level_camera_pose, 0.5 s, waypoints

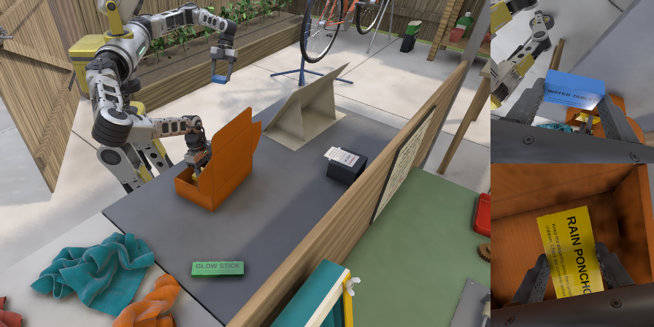R -130 792 877, 23 96 -15, -54 0 -84, 57. L -108 635 1356, -17 88 -44, 93 0 -36, 64. Base. Camera 1659, 0 64 77, 100 0 0
R468698469523596485446500416057 L473659589483588456593500464064 B500500500

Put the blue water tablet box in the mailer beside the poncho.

R467709469523596485446500416054 L473659589483588456593500464062
